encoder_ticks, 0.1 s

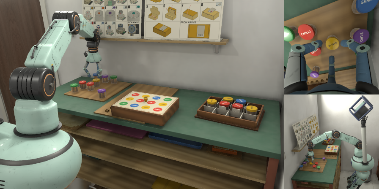R joints -20 49 57 1 64 67, 608 236 88, 2 6 -100, 68 -73 -3, 56, tips 0 -36 146, 31 18 147, -31 18 147. Torso joints 280. Base. Camera -567 -721 535, 82 44 -37, 45 -89 -5
1823,2607,2698,2055,2780,2806,56,0,-36,146,31,18,147,-31,18,147,280,0,0,2048

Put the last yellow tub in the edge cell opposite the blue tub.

1824,2622,2697,2055,2766,2806,57,0,-36,146,31,18,147,-32,18,147,280,0,0,2048
